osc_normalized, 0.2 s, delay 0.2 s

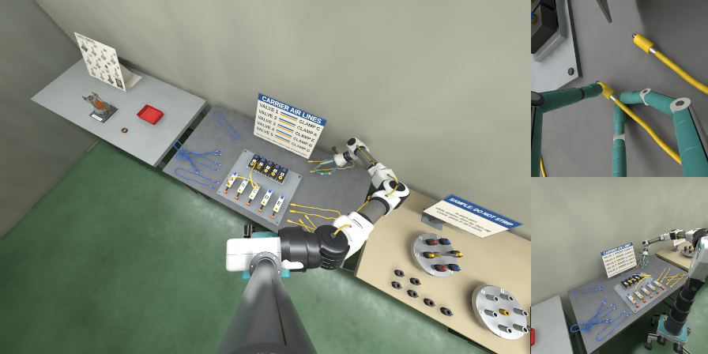R 499 -372 18, -8 67 -74, 9 -73 -68, 19, tips 0 -31 201, 7 3 200, -7 4 200. Base. Head -2 69. Camera 32 -14 1142, 36 -1 -93, -4 -100 -1

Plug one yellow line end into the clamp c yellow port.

[0.000, 0.000, 0.000, 0.000, 0.000, 0.000, 0.91, 0.000, 0.038, -0.003, 0.000, 0.000, 0.000, 0.000, 0.000, 0.000, 0.000, 0.000, 0.000, 0.000, 0.000]
